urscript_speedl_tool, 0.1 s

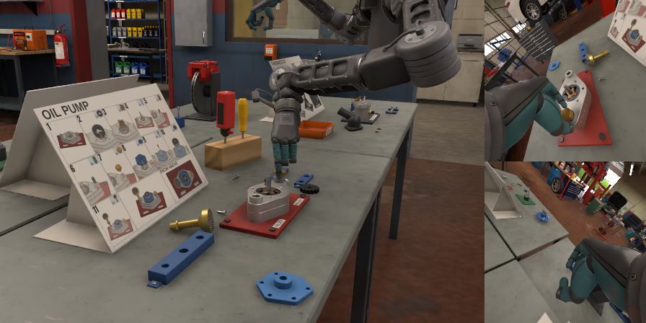R 71 29 1885, -1 100 1, -100 -1 4, 13, tips 17 27 107, 17 67 108, 6 43 74, -10 41 66. L 91 334 1036, -1 100 -1, 8 1 100, 20, tips 15 -22 124, 15 -72 125, 6 -43 74, -10 -41 65. Base. Camera 417, 0 29 96, 100 -1 0

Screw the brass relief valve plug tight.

speedl(in_tool([0.000, 0.000, 0.000, 0.00, 0.00, 0.00]), a=5) # right
rq_move(222) # right
set_thumb([0.000, 0.000, 0.000]) # right
set_index([0.000, 0.000, 0.000]) # right
set_middle([0.000, 0.000, 0.000]) # right
set_ring([0.000, 0.000, 0.000]) # right
speedl(in_tool([0.000, 0.003, -0.009, 0.04, -0.05, 0.07]), a=5) # left
rq_move(216) # left
set_thumb([0.000, 0.000, 0.000]) # left
set_index([0.000, 0.000, 0.000]) # left
set_middle([0.000, 0.000, 0.000]) # left
set_ring([0.000, 0.000, 0.000]) # left
set_base([0.000, 0.000, 0.00])
